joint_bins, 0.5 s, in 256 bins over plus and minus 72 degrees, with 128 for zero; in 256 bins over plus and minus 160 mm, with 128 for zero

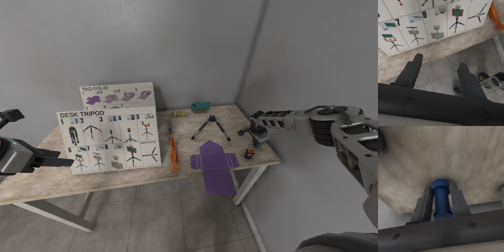R joints 72 46 -115 47 84 -57 -77, 495 -518 779, 0 -34 -94, 100 0 0, 29. L joints 16 55 1 118 -108 90 -11, 433 305 1012, 40 -32 -86, -62 -78 0, 60. Torso joints 458. Base. Head -14 41. Camera 122 -20 1339, 73 -18 -66, -24 -97 0

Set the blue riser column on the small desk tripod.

136 132 122 136 129 126 131 53 128 128 128 128 128 128 128 139 128 128 128 128 128 128
